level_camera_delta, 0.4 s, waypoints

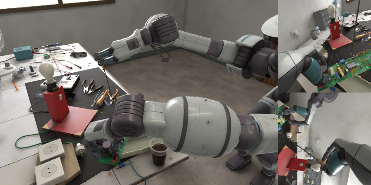R -140 272 671, -78 46 43, -54 -14 -83, 10, tips 21 40 153, 29 71 154, 6 69 154. L -123 509 463, 7 97 23, 98 -2 -22, 25, tips 20 -34 153, 31 -79 154, 5 -79 154. Camera 603, -1 53 85, 100 2 0

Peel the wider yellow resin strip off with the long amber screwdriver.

R515477427523474508490t504532487i500482492m500491496 L500500501500500500486t504468489i499520493m501511496
